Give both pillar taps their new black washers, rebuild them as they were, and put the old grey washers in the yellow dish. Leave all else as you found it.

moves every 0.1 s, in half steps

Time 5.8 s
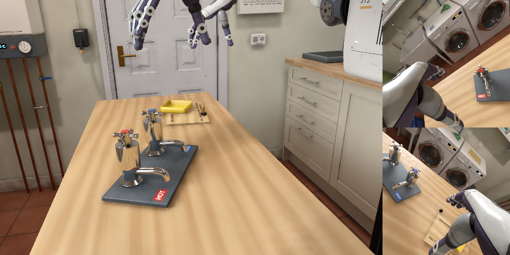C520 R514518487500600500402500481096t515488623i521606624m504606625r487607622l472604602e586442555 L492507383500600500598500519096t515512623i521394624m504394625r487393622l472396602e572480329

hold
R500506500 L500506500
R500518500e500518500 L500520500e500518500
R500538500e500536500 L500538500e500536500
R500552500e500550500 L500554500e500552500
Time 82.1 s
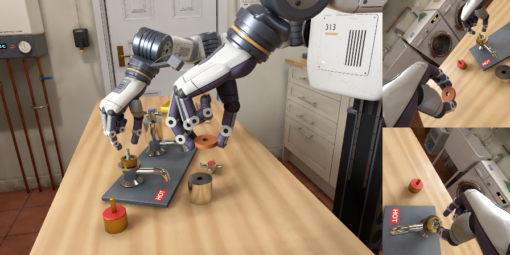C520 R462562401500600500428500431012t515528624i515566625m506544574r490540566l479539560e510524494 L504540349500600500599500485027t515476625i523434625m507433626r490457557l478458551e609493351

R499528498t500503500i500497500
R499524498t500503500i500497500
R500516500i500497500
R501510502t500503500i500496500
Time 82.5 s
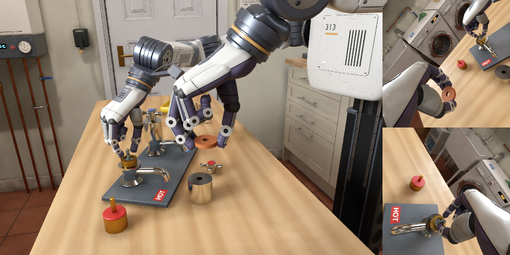C520 R461567401500600500428500431007t515531624i516563625m506544574r490540566l479539560e510526494 L504540349500600500599500485027t515476625i523434625m507433626r490457557l478458551e609493351

Rt500503500
R500500500i500496500
Rt499503500i500496500
Rt499503500i500496500
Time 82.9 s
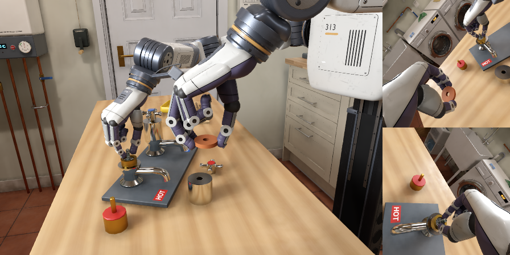C520 R462567401500600500428500431002t515534624i516558625m506544574r490540566l479539560e510526494 L504540349500600500599500485027t515476625i523434625m507433626r490457557l478458551e609493351

Rt500503500i501496500
Rt500503500i500496500
Rt500502499i500498499r500500499
Rt501506498i501494497m500500498r500500497l500501498
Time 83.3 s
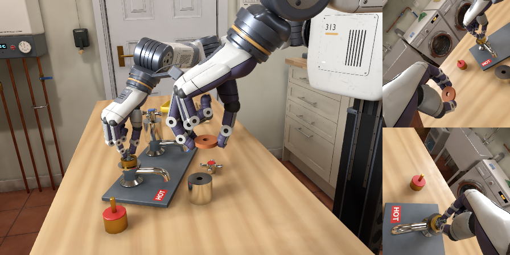C520 R462567401500600500428500431000t515536624i516556626m506544574r490540566l479539560e510526494 L504540349500600500599500485027t515476625i523434625m507433626r490457557l478458551e609493351

Rt501508498i501492497m500500497l501500497
Rt501508498m500500497r500500497l501501497
R500490500m500500497r500500497l501501497
R500472500m500500497r500500497
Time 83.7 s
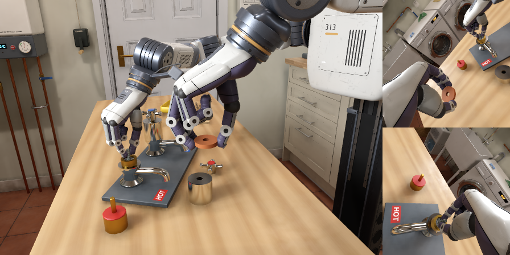C520 R462567401500600500428500431000t515537624i516555625m506544571r490540562l479540556e510526494 L504540349500600500599500485027t515476625i523434625m507433626r490457557l478458551e609493351

R501442512500506500500m500500497r500500497l500500498
R504412535500514500500m500500497r500500497l500500498
R509404568500520500500
R515420602500524500500m500500497r500501497l500501498e475468597
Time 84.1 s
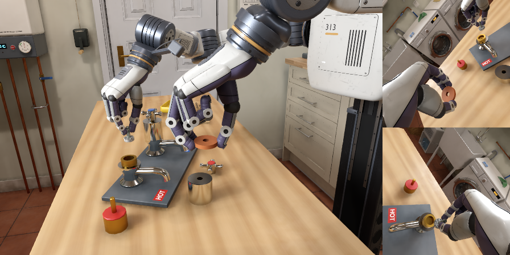C520 R462553406500600500423500437000t515537624i516555625m507544567r490540559l479540553e508521500 L504540349500600500599500485027t515476625i523434625m507433626r490457557l478458551e609493351

R517448628500526500500
R518470639500526500500m500500497l500501498
R519486644500524497500r499501499l500501499
R519498644500524497500
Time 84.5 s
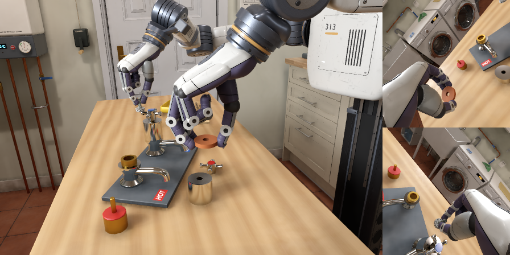C520 R466545432499600499413499450000t515537624i516555625m507544564r490541557l478541551e505519523 L504540350500600500599500485027t515476625i523434625m507433626r490457557l478458551e609493351

R521506643500524497500m500501499r500502499
R521508643502524499500e523498623
R519514644502526499500
R519518644502526499500
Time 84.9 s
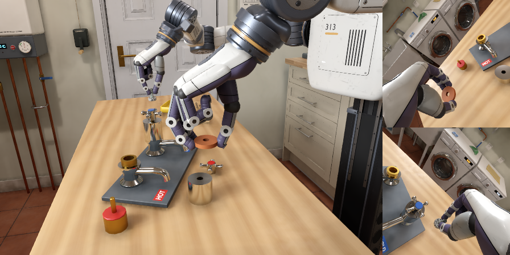C520 R470546459499600499406499465000t515537624i516555625m507545563r490543556l478542551e509520547 L504540349500600500599500485027t515476625i523434625m507433626r490457557l478458551e609493351

R521522643502524499500
R521524643502524499500
R520526638502524499500
R520528638500524497500
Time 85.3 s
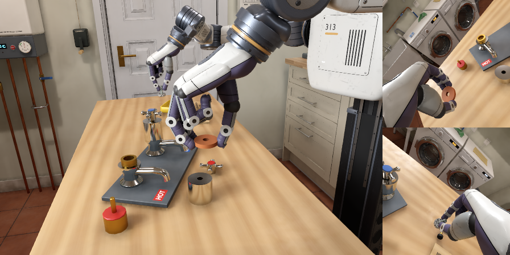C520 R474551486499600499402499481000t515537624i516555625m507545563r490543556l478542551e521519570 L504540349500600500599500485027t515476625i523434625m507433626r490457557l478458551e609493351

R518530639500526497500
R518530639502526499500
R518534637502524499500
R520536635500524500500
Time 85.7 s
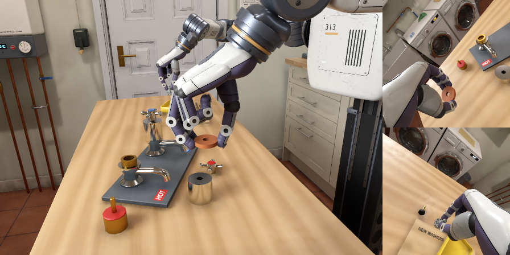C520 R477557513500600500400500498000t515537624i516555625m507545563r490543556l478542551e539513589 L504540349500600500599500485027t515476625i523434625m507433626r490457557l478458551e609493351

R518540637500524500500
R520542635500524500500e600458549
R517546628502524499500e589462538
R515548609500522500500e573468527
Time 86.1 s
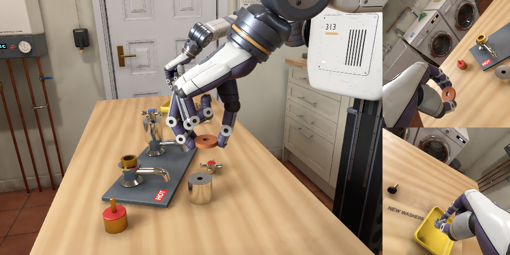C520 R481565539500600499401500514000t515537624i516555625m507545563r490543556l478542551e558504600 L504540349500600500599500485027t515476625i523434625m507433626r490457557l478458551e609493351

R511552577502516499500e540478513
R506552541
R500548510
R499544498500500500500
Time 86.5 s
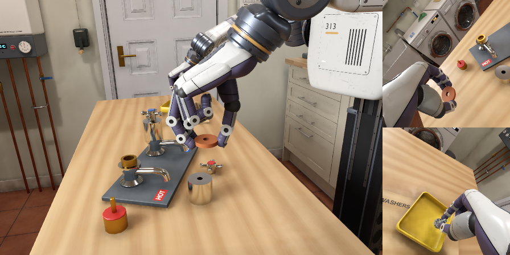C520 R483574549501600500402501521000t515537624i516555625m507545563r490543556l478542551e563502601 L504540349500600500599500485027t515476625i523434625m507433626r490457557l478458551e609493351

R499530498
hold
hold
hold
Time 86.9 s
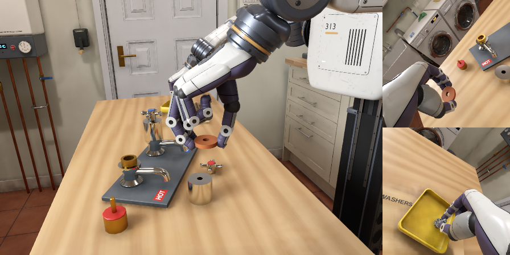C520 R482578549500600500402500521000t515537624i516555625m507545563r490543556l478542551e562502601 L504540349500600500599500485027t515476625i523434625m507433626r490457557l478458551e609493351

hold
hold
R500504500 Lt501491498i500502500m499505498
R500508500
R500512500
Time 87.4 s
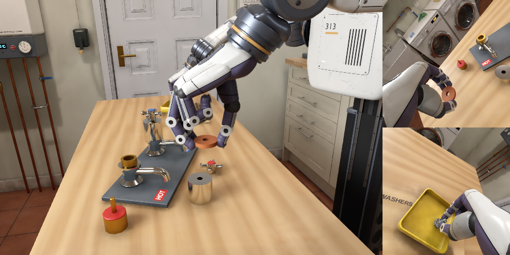C520 R482579549500600500402500521000t515537624i516555625m507545563r490543556l478542551e561502601 L504540349500600500599500485027t516475625i524433625m506433626r490457557l478458551e609493351

R500512500
R502512499
R500500500
hold
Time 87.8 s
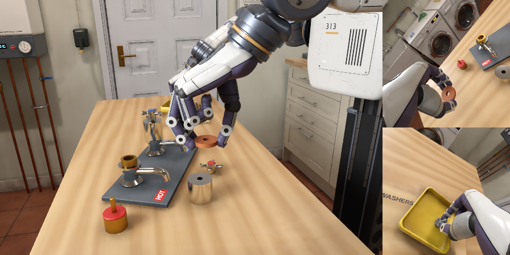C520 R482580549500600500402500521000t515537624i516555625m507545563r490543556l478542551e561502601 L504540349500600500599500485027t516475625i524433625m506433626r490457557l478458551e609493351

hold
hold
hold
hold
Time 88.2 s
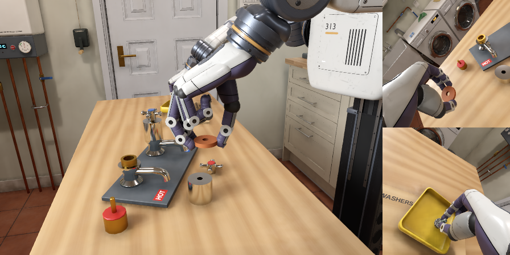C520 R482580549500600500402500521000t515537624i516555625m507545563r490543556l478542551e561502601 L504540349500600500599500485027t516475625i524433625m506433626r490457557l478458551e609493351

Rt501507498i501494498 Lt499492498
R500500500500498500500t500503499i500498499
Rt500499500i500501500
R502496499t500497500i500503500
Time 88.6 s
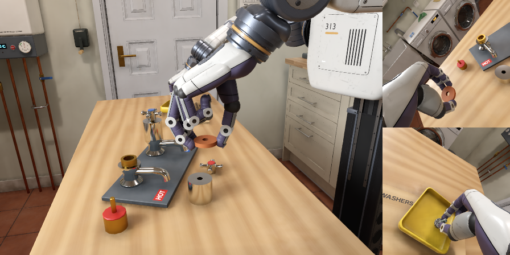C520 R482580549500600500402500520000t515536624i516556625m507545563r490543556l478542551e561502601 L504540349500600500599500485027t516475624i524433625m506433626r490457557l478458551e609493351

R502476499t500495500i499504500
R499456496500498500500t500486500i499515500m500498503r500499504l501498502
R489452478500474493500t500484500i499518500m500499503l501497503
R478466454498446484500m500499507r500497504l500498505
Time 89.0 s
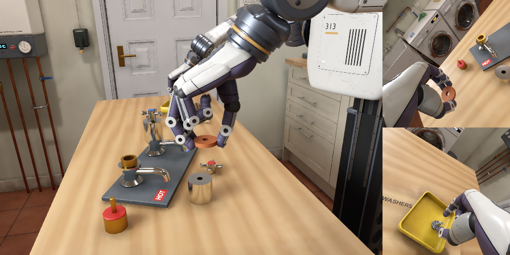C520 R482573548502600500401502516018t515524624i515570625m507544565r490542559l479540553e562501601 L504540349500600500599500485027t516475624i524433625m506433626r490457557l478458551e609493351

R466482428495418476500i500506500m500499507r500499505
R458496411489406473500m500500506r500499505l500499503
R453504405485398471500m500500504l501500502
R455508404481398472500l501500502
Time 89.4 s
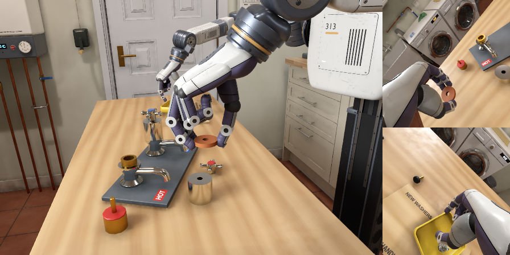C520 R475572532519598501411518459027t514518624i515576625m507543573r491540564l479538557e549508596 L504540349500600500599500485027t516475624i524433625m506433626r490457557l478458551e609493351

R456510403474400472500r500500502
R457514404471402472500l500500502
R459516410468408474500e386562383
R463518418466418475500
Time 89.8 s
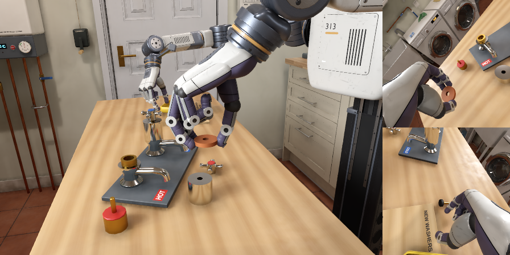C520 R468574514537593501459518411027t514518624i515576625m507543574r491540566l479539559e527521578 L504540349500600500599500485027t516475624i524433625m506433626r490457557l478458551e609493351

R466518428469430479500
R471520439471438479500
R479516456476454485500
R491510474487474492500
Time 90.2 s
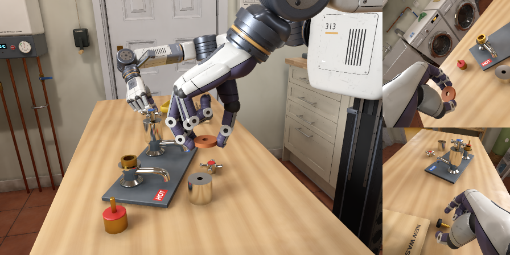C520 R462577502549587501500501400027t514518624i515576625m507543574r491540566l479539560e512529551 L504540349500600500599500485027t516475624i524433625m506433626r490457557l478458551e609493351

hold
hold
hold
hold
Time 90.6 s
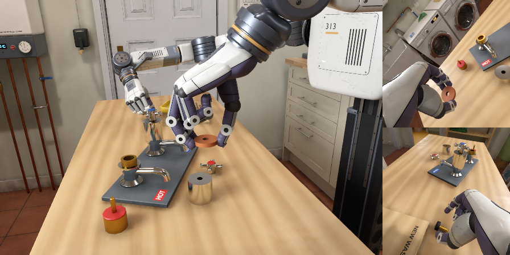C520 R462577501550587502504499400027t514518624i515576625m507543574r491540566l479539560e511529547 L504540350500600500599500485027t516475624i524433625m506433626r490457557l478458551e609493351

hold
hold
R498502501
hold
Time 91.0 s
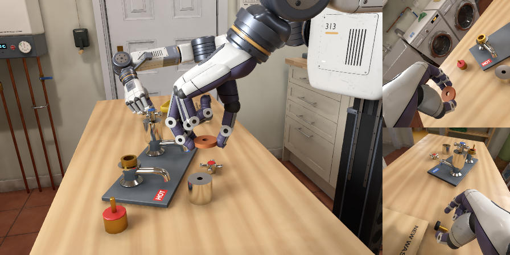C520 R462577501550587502504500400027t514518624i515576625m507543574r491540566l479539560e511529547 L504540349500600500599500485027t516475624i524433625m506433626r490457557l478458551e609493351

hold
hold
R506514498t501503500i500496500
R512526499t501505500i500495500
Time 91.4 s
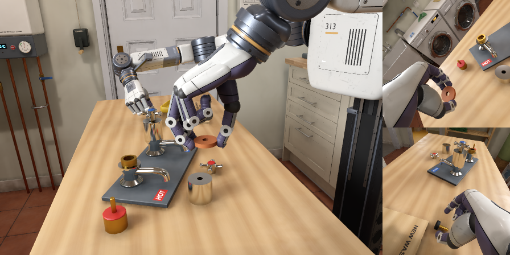C520 R463579501550587502504500400024t515519624i515574625m507543574r491540566l479539560e511529547 L504540349500600500599500485027t516475624i524433625m506433626r490457557l478458551e609493351

R517538499i500495500 Lt498492499i499504499
R514536499t500504500i500495500
R512532499t500503500i500495500
R509520498t500503500i500495500
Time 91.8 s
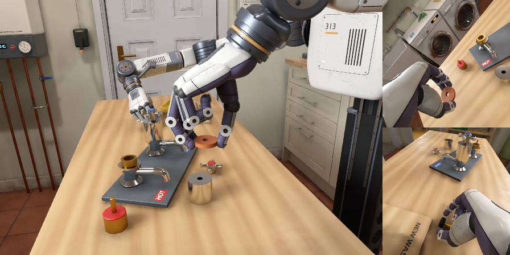C520 R465586501550587502504500400016t515524624i515567626m507543574r491540566l479539560e512533549 L504540349500600500599500485027t514475625i523434625m506433626r490457557l478458551e609493351

R504510499t500504500i500495500 Lt501491498i500502499
Rt500504500i500495500
Rt499504500i500494500
Rt500504500i501494500
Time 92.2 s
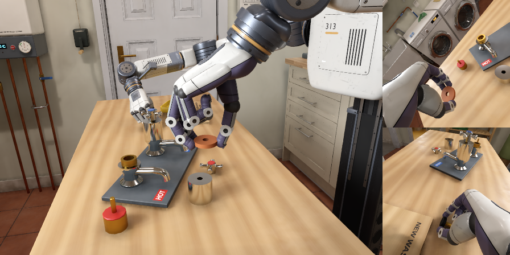C520 R466586501550587502504500400011t515527624i515562626m507543574r491540566l479539560e512533550 L504540349500600500599500485027t515475625i524434625m506433626r490457557l478458551e609493351

Rt500502500i500497499
Rt501507498i501493497m500500498r500500498l500501498
Rt501512497i502489496m500500497r500500497l501500497
Rt501513496i502488496m500500497l501500497
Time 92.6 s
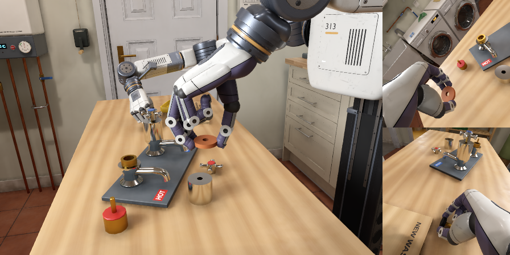C520 R466586501550587502504500400009t515528624i516561625m507543572r491540564l479539557e512533550 L504540349500600500599500485027t515475625i524434625m506433626r490457557l478458551e609493351

Rt501514496i502488496m500500497r500500497l501500497
Rm500500497r500500497
Rm500500497l500500498
R502498499m500500497r499500497l500500498
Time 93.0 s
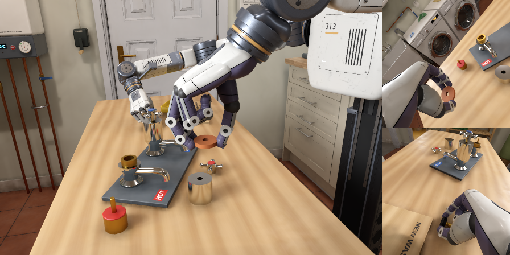C520 R466586501550587502504500400009t515528624i516561625m507544568r491540561l479539555e512533550 L504540349500600500599500485027t515475625i524434625m506433626r490457557l478458551e609493351

hold
Rt502513497m500500497r500501497l500501498 Lt501492498
hold
Rm500500497r500501498l500501498
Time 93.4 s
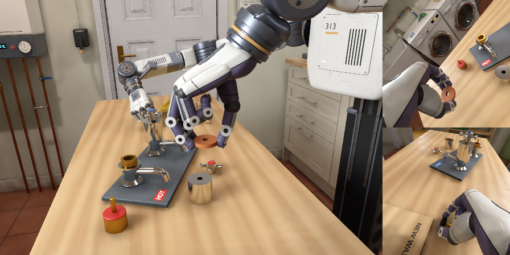C520 R466586500550587502504500400009t515528624i516561625m507544565r490541558l479540552e513533550 L504540349500600500599500485027t515475624i524433625m506433626r490457557l478458551e609493351

hold
R500484500
R500456500m499501499r500501499l500501499
R499442496512506509500
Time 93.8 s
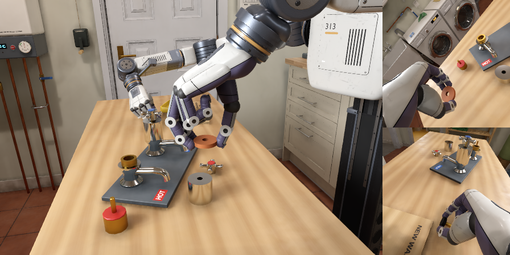C520 R466581500549587502504500400009t516528624i516561625m506544563r490541557l478541551e513532551 L504540349500600500599500485027t515475624i524433625m506433626r490457557l478458551e609493351

R498448487529520525500e515454556
R498466474543532543500r499502499e520450565
R496480465547538552500
R491492459544540557500
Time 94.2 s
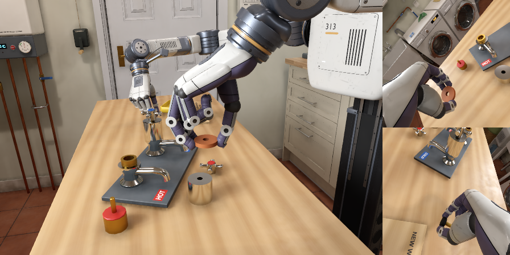C520 R464576496526594520480526405009t516528624i516561625m506545563r490543556l478542550e515524561 L504540350500600500599500485027t515475624i524433625m506433626r490457557l478458551e609493351

R489498456540540560500
R489504456538542564500
R490508457534540565500
R490512457530540570500
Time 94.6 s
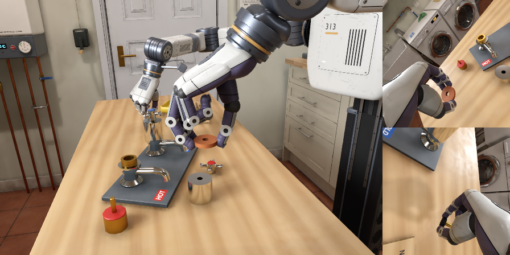C520 R461576489495591541444531423009t516528624i516561625m506545563r490543556l478542550e515521561 L504540349500600500599500485027t515475624i524433625m506433626r490457557l478458551e609493351

R490516460526538571500
R492524463524538575500
R493532470520536575500
R496536478514526562500
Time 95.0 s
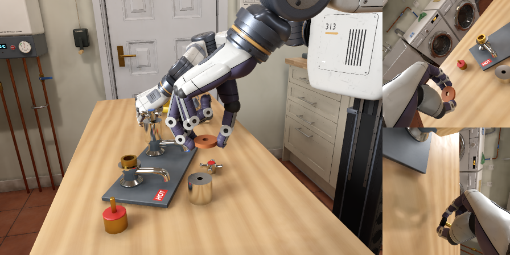C520 R458580483467575558418507443009t516528624i516561625m506545563r490543556l478542550e511526551 L504540349500600500599500485027t515475624i524433625m506433626r490457557l478458551e609493351

R499534488508514537500
R499526498e497512482
R500514503
hold
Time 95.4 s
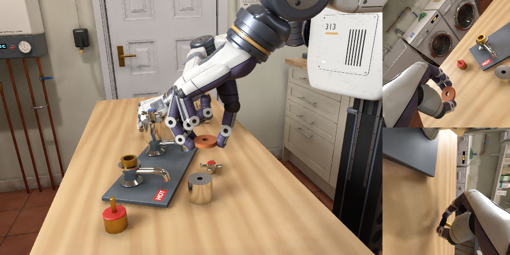C520 R458584482461569561416500446009t516528624i516561625m506545563r490543556l478542550e510530546 L504540350500600500599500485027t515475624i524433625m506433626r490457557l478458551e609493351

hold
hold
R500502500
R500506500
R500510500
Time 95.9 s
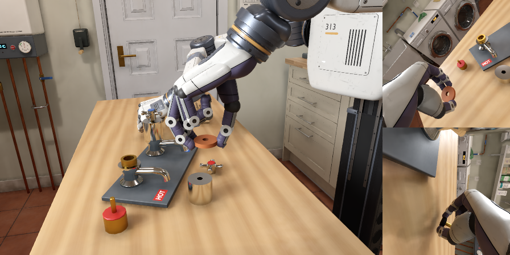C520 R458585482461569561416500446009t516528624i516561625m506545563r490543556l478542550e510530546 L504540349500600500599500485027t515475624i524433625m506433626r490457557l478458551e609493351

R500512500
R500512500
R500510500
hold
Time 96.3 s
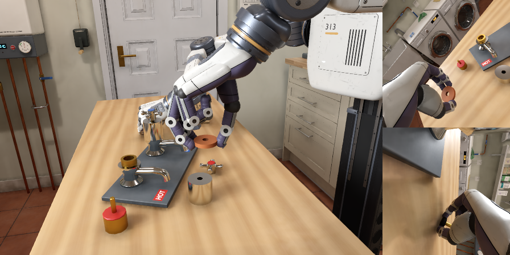C520 R458587482461569561416500446009t515528624i516561625m506545563r490543556l478542550e510531545 L504540349500600500599500485027t515475624i524433625m506433626r490457557l478458551e609493351

hold
hold
hold
R500500500500498500500t502508498i501493498
Rt500501500i500499500
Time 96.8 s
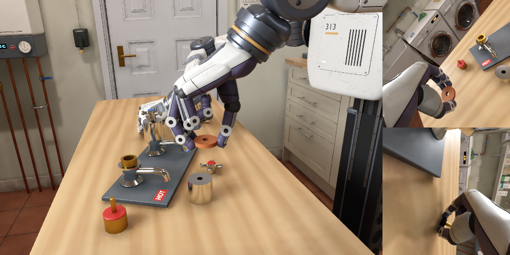C520 R458587482461569561416500446010t515528624i516561625m506545563r490543556l478542550e510531546 L504540349500600500599500485027t515475624i524433625m506433626r490457557l478458551e609493351

R498500501500498500500t500498500i500502500
R498498501t500496500i500503500
R500482500t500496500i500504500
R500464500500502500500
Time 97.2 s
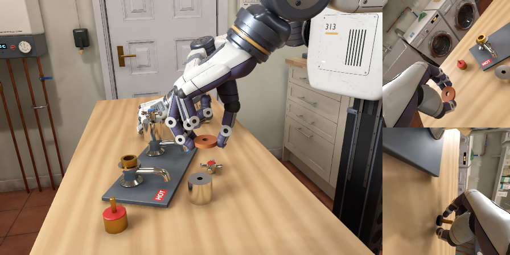C520 R458585482461569560416500445016t515524624i516565625m506545563r490543556l478542550e510530546 L504540349500600500599500485027t515475624i524433625m506433626r490457557l478458551e609493351

R500448500t500501500i500503500m500501503r500498504l500499504
R500444500496502498500m500500506l500499503
R498458501478506491500i499502500m500499509r500498507l501498505
R496478505458512484500r500500504l500500503e512486539
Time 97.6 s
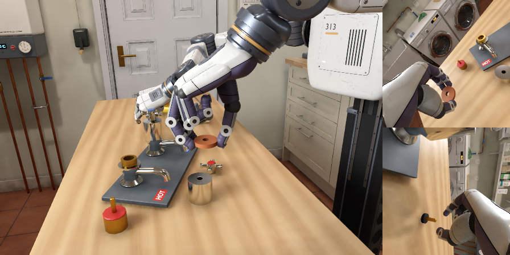C520 R458576482465575555415498448016t515525624i515568625m506544570r490541562l478540555e510527548 L504540349500600500599500485027t515475624i524433625m506433626r490457557l478458551e609493351

R496492508446518478500m500499504r500500504l500500503e518488554
R497494510442520476500m500500502l500500503e521490554
R497496510442520474500m500500502r500500502l501500502
R496496508444520472500
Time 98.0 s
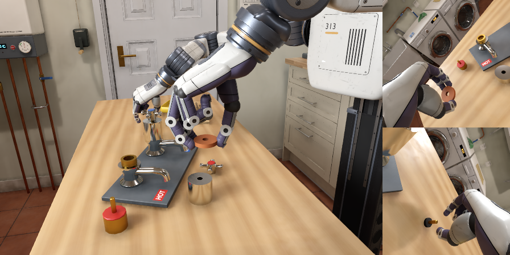C520 R458576483484595526408495461016t515525624i515569626m506543573r490541565l478540558e514525558 L504540349500600500599500485027t515475624i524433625m506433626r490457557l478458551e609493351

R496498508447522473500r500499501l501500501
R496498508452520474500r500499501
R499498506468512481500l500499501
R498498501
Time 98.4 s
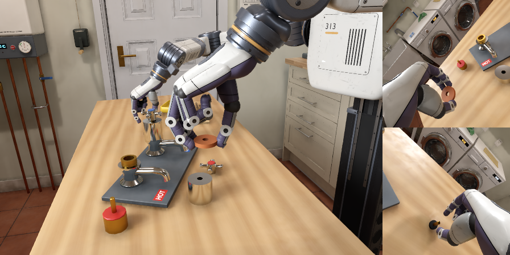C520 R458576483500600500404500472016t515525624i515569626m506543574r490540566l479539559e518525565 L504540350500600500599500485027t515475624i524433625m506433626r490457557l478458551e609493351

hold
R499500498500500500500
hold
R500504500t500505500i500494500
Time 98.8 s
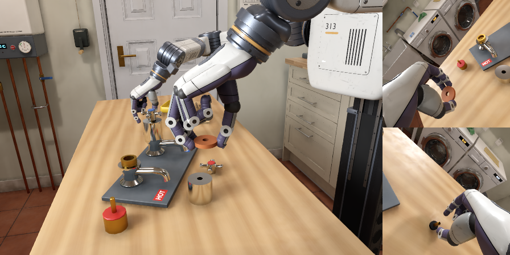C520 R458576483500600500404500472015t515526624i515568626m506543574r490540566l478539559e518525565 L504540349500600500599500485027t515475624i524433625m506433626r490457557l478458551e609493351

R500512500
R500522500t500505500i501494500
R500530500t500504500i501494500
R500528500t500504500i501494500
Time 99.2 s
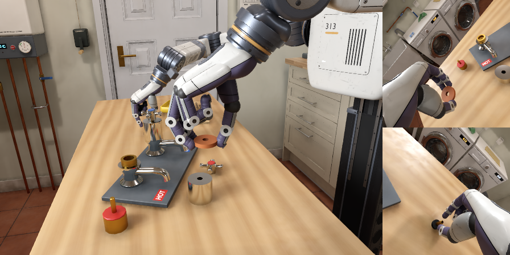C520 R458580483500600500404500472005t515532624i516560626m506543574r490540566l478539559e518526565 L504540349500600500599500485027t515475624i524433625m506433626r490457557l478458551e609493351

R500522500t499504500i500494500
R500514500t499504500i500494500
Rt500505500i501494500
Rt501505500
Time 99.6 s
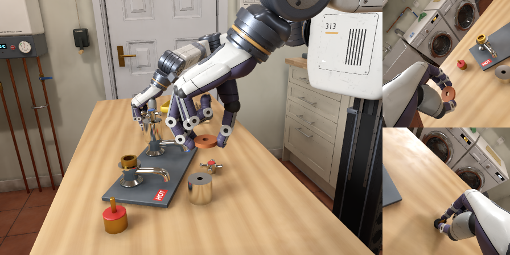C520 R458583482500600500404500472000t515535625i516555627m506543574r490540566l478539559e518527565 L504540349500600500599500485027t515475624i524433625m506433626r490457557l478458551e609493351

Rt501504499i501494498
Rt501508497i501490496m500500497r500500497l501500498
Rt501509497
Rt501511497i502489497m500500497r500500497l501501497
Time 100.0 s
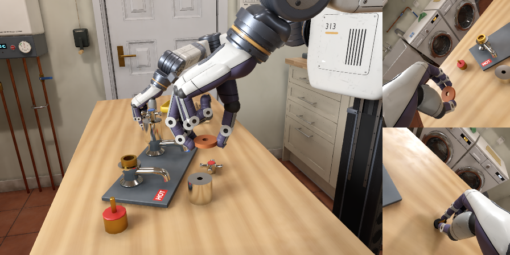C520 R458583482500600500404500472000t515536625i516554626m506543571r490540563l479539558e518527565 L504540349500600500599500485027t515475624i524433625m506433626r490457557l478458551e609493351

Rt501511497m500500497r500500497
Rt501510497m500500497l501500498
R500498500m500500497r500500497l500500498
R500490500
